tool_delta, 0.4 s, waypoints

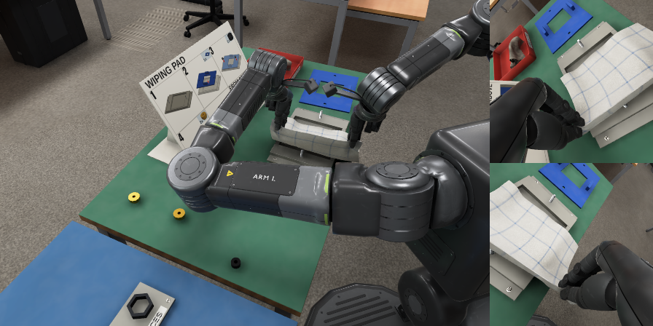R 286 593 671, -5 99 -13, 31 14 94, 0, tips 16 42 126, 24 50 126, 6 50 126, -10 43 56, -22 42 51. L 98 594 745, -5 99 -13, -41 -14 -90, 0, tips 15 -41 125, 24 -49 125, 4 -49 127, -10 -43 56, -22 -42 51. Base. Camera 720, 0 71 71, 100 0 0

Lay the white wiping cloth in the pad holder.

R481625534522502505500t501521492i497489496m499490494r500500500l501499501 L505366533478500505500t502481493i497507497m501510495r500500500l501500500 B500500500
